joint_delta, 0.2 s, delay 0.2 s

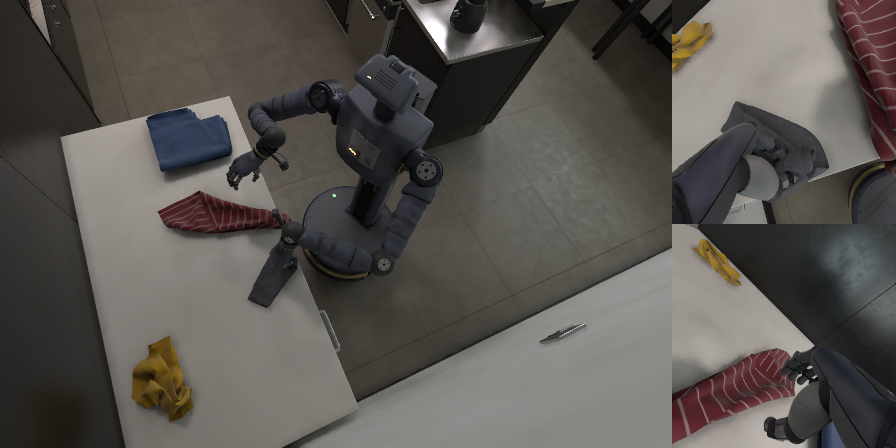R joints 27 46 -23 142 22 -109 54, 452 -258 963, 16 -7 -98, 96 -24 17, 61, tips 15 9 124, 21 85 126, 4 85 125, -13 86 122, -28 88 109. L joints 64 18 -73 90 56 -91 52, 507 13 839, -41 10 -91, -88 21 42, 5, tips 17 -36 125, 22 -56 127, 8 -55 126, -12 -46 121, -27 -49 109. Torso joints 660. Base. Camera 875 380 2252, -38 -20 -90, -67 74 11

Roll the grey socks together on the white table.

R500500500500500500500499t500500500i500500500m500500500r500500500l500500500 L521408514271593448409495t504456474i496529485m497514493r500503499l500500500 B500500500
